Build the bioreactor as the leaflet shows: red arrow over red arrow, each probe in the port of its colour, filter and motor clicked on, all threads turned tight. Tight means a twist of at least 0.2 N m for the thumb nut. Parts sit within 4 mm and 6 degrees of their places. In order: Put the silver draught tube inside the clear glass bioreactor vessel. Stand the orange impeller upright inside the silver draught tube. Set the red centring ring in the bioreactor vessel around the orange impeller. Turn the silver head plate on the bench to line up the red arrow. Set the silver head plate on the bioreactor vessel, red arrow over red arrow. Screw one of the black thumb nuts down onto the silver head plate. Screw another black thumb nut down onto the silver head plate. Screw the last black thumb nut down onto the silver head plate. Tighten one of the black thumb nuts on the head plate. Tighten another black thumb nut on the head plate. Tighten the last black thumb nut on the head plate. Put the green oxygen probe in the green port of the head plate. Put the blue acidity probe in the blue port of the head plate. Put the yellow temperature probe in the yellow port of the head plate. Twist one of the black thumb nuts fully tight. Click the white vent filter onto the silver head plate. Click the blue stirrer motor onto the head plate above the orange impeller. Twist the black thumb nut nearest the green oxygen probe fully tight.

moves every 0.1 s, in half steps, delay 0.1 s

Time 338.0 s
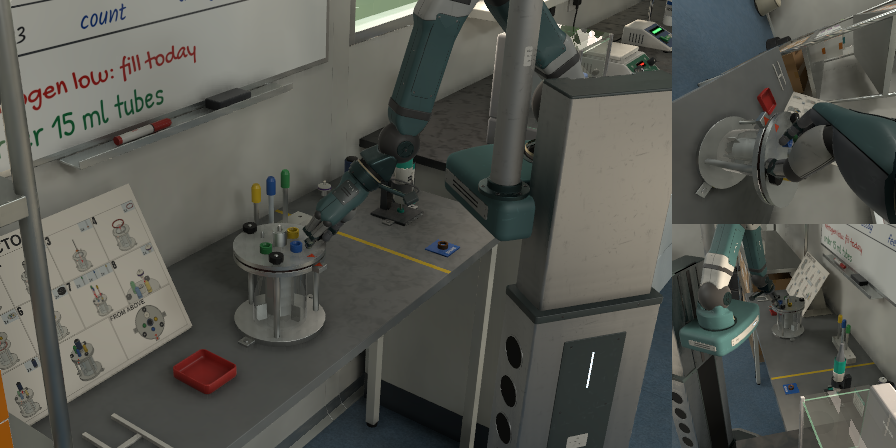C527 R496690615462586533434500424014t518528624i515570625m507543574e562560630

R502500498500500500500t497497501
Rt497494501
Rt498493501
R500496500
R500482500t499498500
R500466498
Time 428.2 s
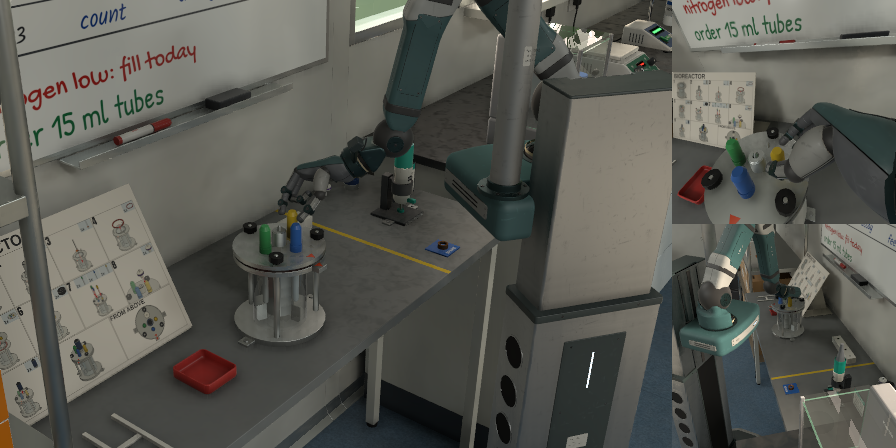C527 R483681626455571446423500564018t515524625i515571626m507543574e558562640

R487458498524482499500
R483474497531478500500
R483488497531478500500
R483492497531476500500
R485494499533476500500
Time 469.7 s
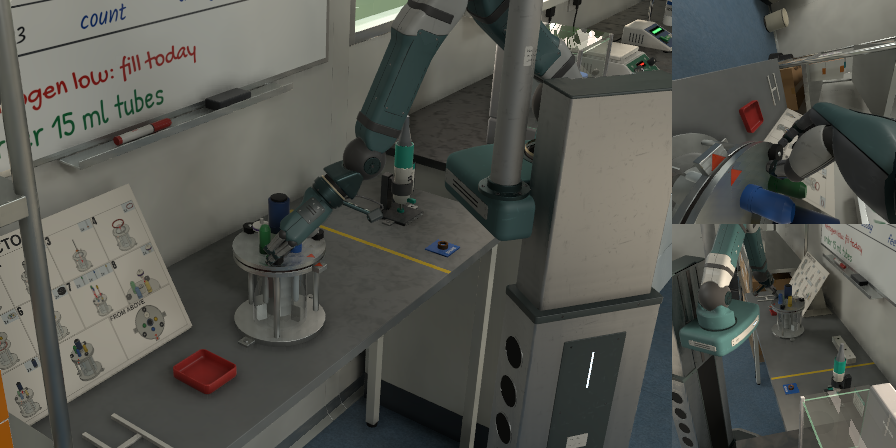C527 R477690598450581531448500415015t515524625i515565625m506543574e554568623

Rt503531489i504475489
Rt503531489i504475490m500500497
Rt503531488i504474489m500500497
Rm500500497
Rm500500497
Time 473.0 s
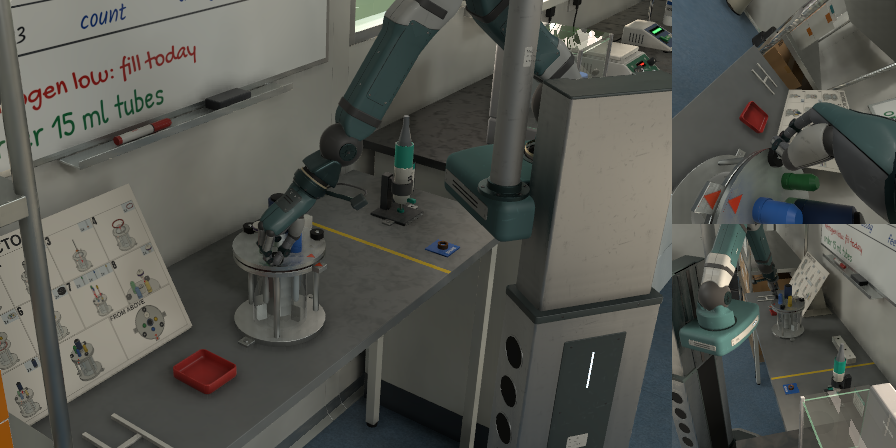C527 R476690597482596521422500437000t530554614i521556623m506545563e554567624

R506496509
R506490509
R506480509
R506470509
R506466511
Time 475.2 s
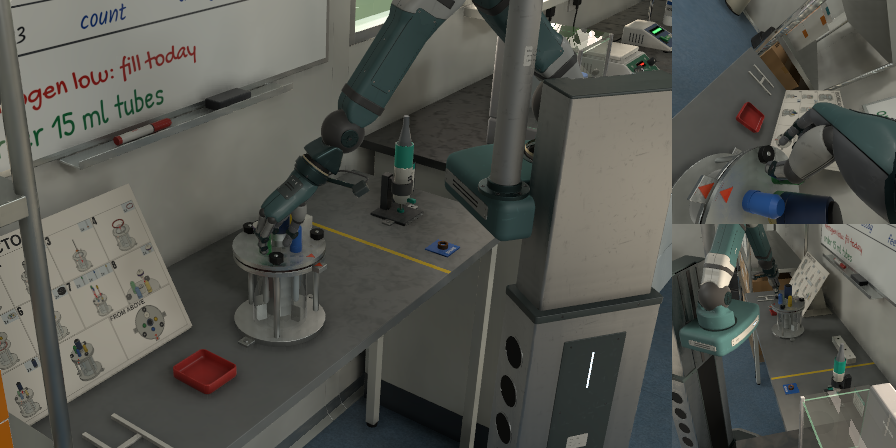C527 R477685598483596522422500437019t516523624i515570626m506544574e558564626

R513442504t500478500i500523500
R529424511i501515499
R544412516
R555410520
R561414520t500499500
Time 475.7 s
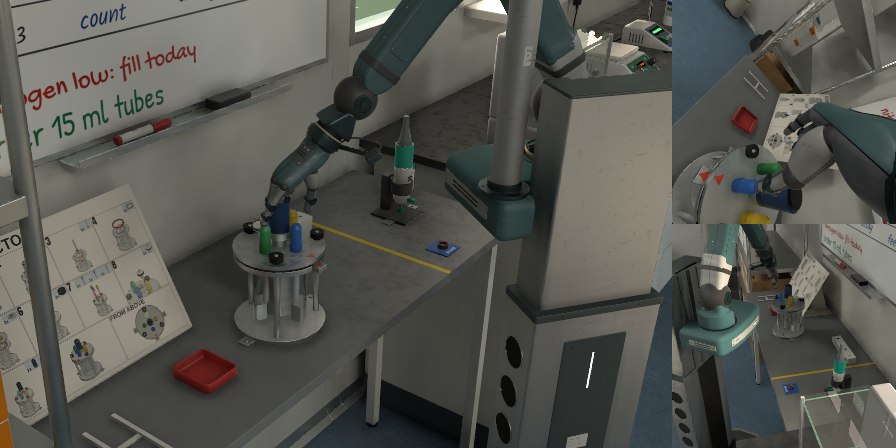C527 R483667601482596521422500437054t515500624i515594626m506544574e570556630

R564418522
R557436519
R548466517
R531490512
R513498506
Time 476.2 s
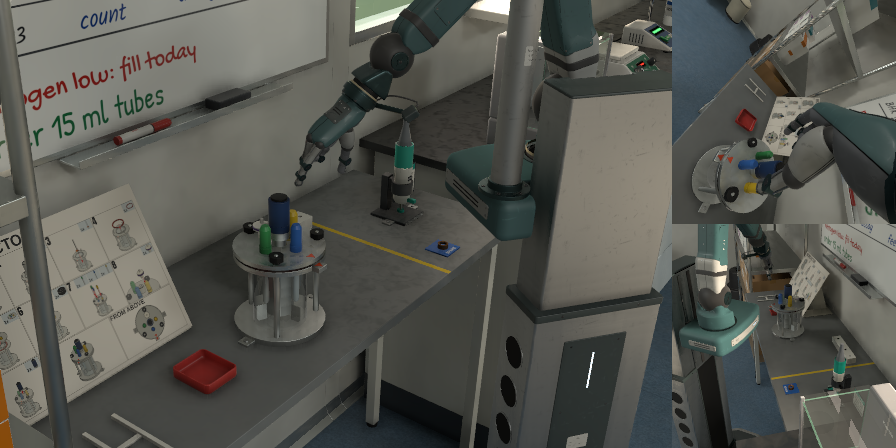C527 R497652605482596521422500437054t515499625i515594626m506544574e591547637

hold
hold
hold
hold
hold
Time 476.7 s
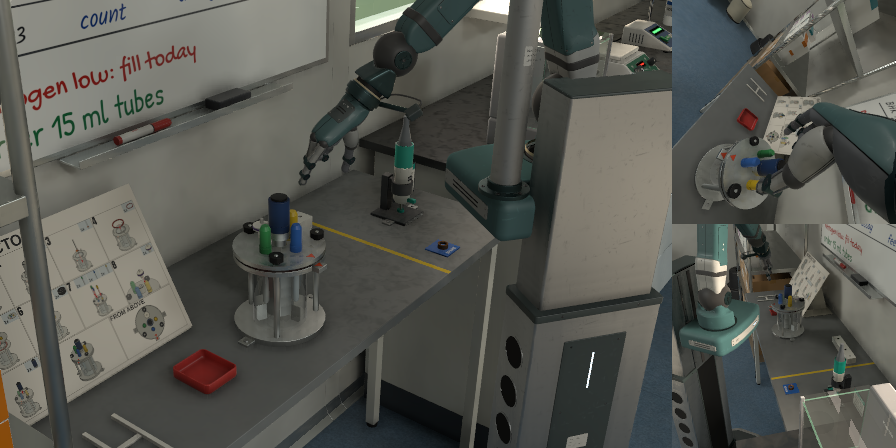C527 R498652606483596522422500437054t515499625i515594626m506544574e593547638

hold
hold
hold
hold
hold
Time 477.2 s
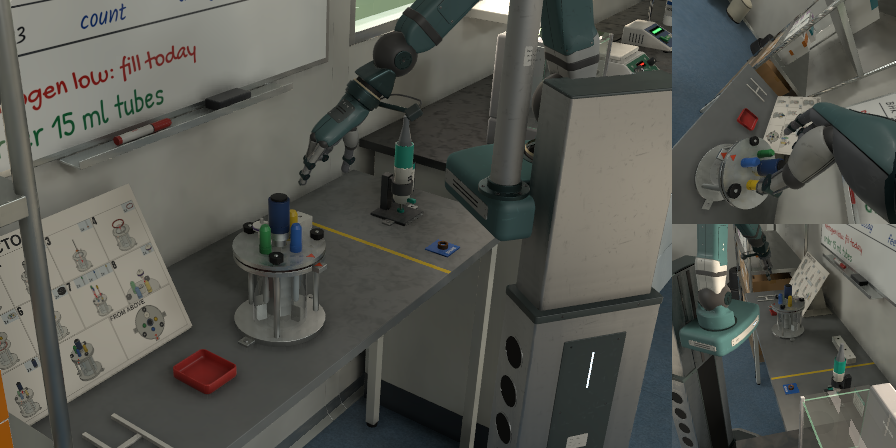C527 R498652606483596522422500437054t515499625i515594626m506544574e593547638

done
